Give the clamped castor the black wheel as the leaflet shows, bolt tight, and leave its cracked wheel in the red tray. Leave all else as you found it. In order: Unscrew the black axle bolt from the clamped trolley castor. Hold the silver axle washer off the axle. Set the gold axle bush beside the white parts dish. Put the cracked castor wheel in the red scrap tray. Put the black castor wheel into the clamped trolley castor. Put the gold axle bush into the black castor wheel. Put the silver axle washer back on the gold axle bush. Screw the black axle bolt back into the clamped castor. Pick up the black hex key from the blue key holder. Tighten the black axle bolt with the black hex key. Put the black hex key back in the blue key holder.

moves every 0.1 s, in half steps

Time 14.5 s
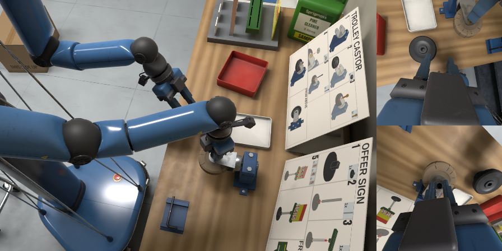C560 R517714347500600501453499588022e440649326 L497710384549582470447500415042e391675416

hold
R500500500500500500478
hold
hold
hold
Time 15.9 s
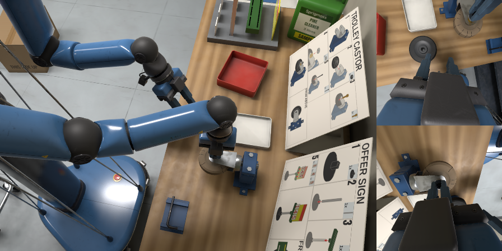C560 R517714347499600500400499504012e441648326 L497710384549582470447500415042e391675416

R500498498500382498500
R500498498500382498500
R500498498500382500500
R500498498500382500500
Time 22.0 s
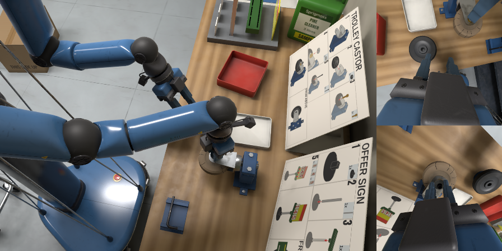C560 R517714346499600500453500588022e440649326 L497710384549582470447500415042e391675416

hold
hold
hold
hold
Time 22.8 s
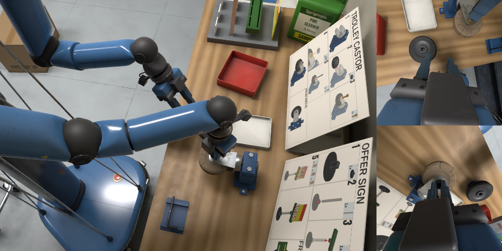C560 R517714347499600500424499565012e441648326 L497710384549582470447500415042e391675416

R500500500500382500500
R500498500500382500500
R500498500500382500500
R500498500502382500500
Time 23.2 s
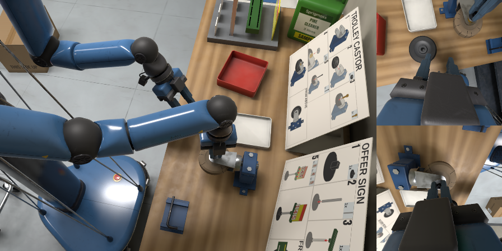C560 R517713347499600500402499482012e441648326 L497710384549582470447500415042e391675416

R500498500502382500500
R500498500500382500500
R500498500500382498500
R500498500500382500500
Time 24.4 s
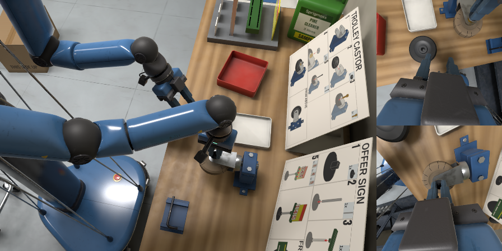C560 R517713347500600500596500474012e440649326 L497710384549582470447500415042e391675416

R500498498500382500500
R500498498500382500500
R500498498500382500500
R500498498500382500500
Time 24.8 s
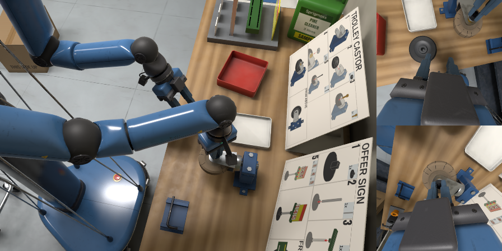C560 R517713347500600500581500559012e440649326 L497710384549582470447500415042e391675416

R500498498500382500500
R500498498500382500500
R500498498500390500500
R500498498500432500500
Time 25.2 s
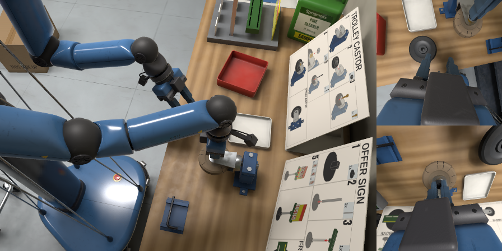C560 R517713347500600500507500600012e440649326 L497710384549582470447500415042e391675416

R500498498500476500500
hold
hold
R500500498500502500510
hold
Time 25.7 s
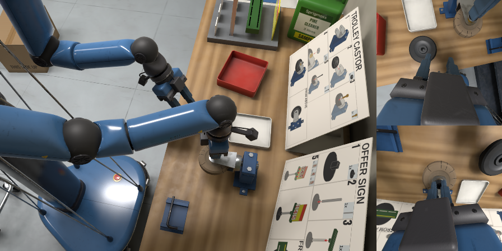C560 R517713347500600500496500600012e440649326 L497710384549582470447500415042e391675416

hold
hold
R500500500
hold
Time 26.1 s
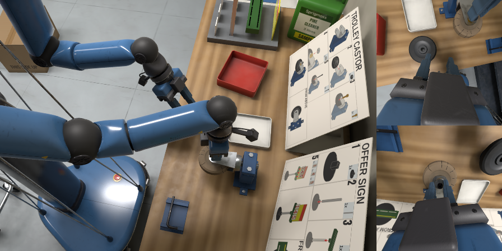C560 R517713346499600500497500600022e440648326 L497710383549582470447500415042e391675416

R500498502500508500500
R500498502500550500500
R498500500500594500500
R498500500500614500500
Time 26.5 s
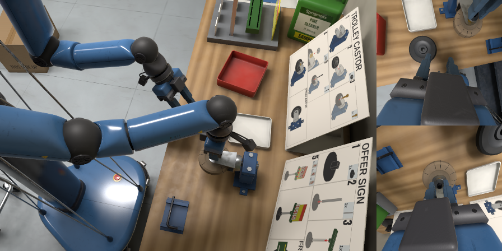C560 R517713347500600500543500590022e440648326 L497710384549582470447500415042e391675416

R500500498500618500500
R500500500500618500500
R500500500500618500500
R500498500500618500500
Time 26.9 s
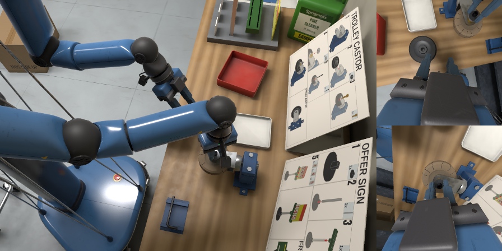C560 R517713347500600501597500523022e440649326 L497710384549582470447500415042e391675416

R500498500500618500500
R500500500500618500500
R500500500500618500500
R500498500500618502500
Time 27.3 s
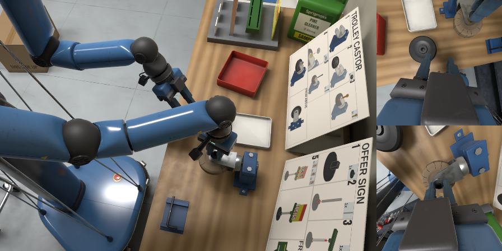C560 R517713346500600500579500438022e440649326 L497710384549582470447500415042e391675416

R500498500500618502500
R500500500500618500500
R498500500498618500500
R498500500500618500500
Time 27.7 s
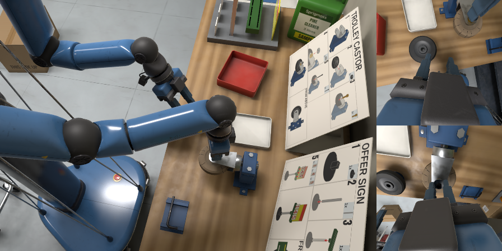C560 R517713347500600500501500400022e440649326 L497710384549582470447500415042e391675416

R500498500500618500500
R500500500500618500500
R500498500500618500500
R498500500500618500500
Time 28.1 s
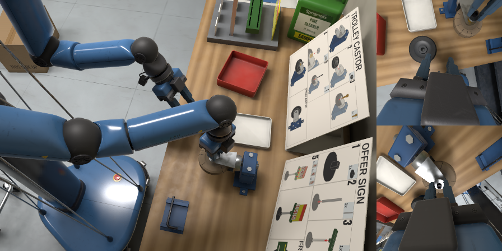C560 R517713347500600500423500437022e440649326 L497710384549582470447500415042e391675416

R500500500500618500500
R500500500500618500500
R500498500500618500500
R498500500500618500500
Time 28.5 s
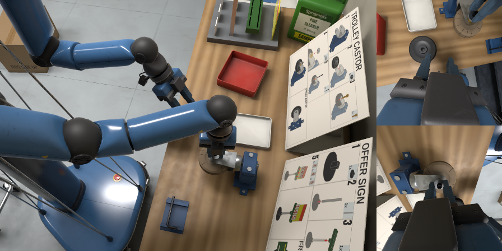C560 R517713347500600500402500521022e441648326 L497710384549582470447500415042e391675416

R500500500500618500500
R500500500500618500500
R500498500500610500500
R498500500500570500500
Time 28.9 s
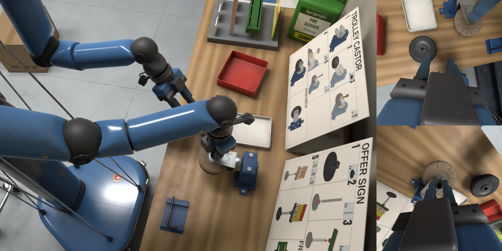C560 R517713347499600500449499586022e441648326 L497710384549582470447500415042e391675416

hold
R500498500
R500498500500500500500
hold
R500500500500500500478
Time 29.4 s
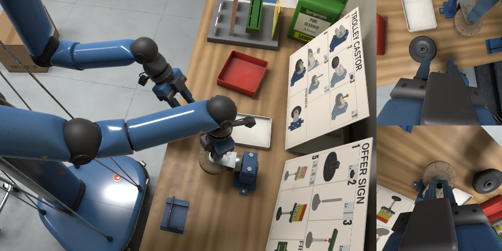C560 R517713347499600500453499588022e440649326 L497710384549582470447500415042e391675416

hold
hold
hold
hold
hold
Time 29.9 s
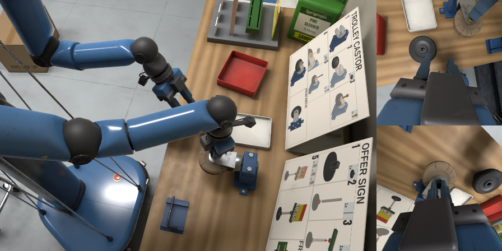C560 R517713347500600500453499588012e441648326 L497710384549582470447500415042e391675416

R500500498500492500500
R500500498500450500500
R500500498500406500500
R500500498500386500500
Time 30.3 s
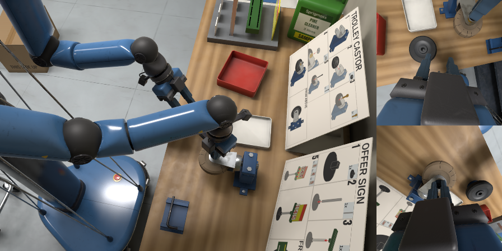C560 R517713347499600500424499565012e441648326 L497710384549582470447500415042e391675416

R500500498500382500500
R500500498500382500500
R500500498500382500500
R500500498500382500500
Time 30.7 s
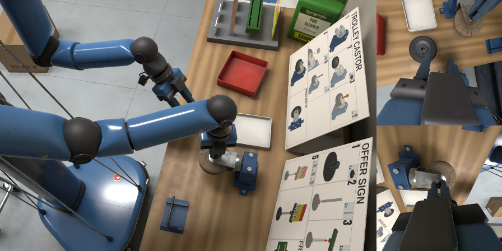C560 R517713347499600500402499482012e441648326 L497710384549582470447500415042e391675416

R500500498502382500500
R500500498502382500500
R500500498500382500500
R500500498500382498500
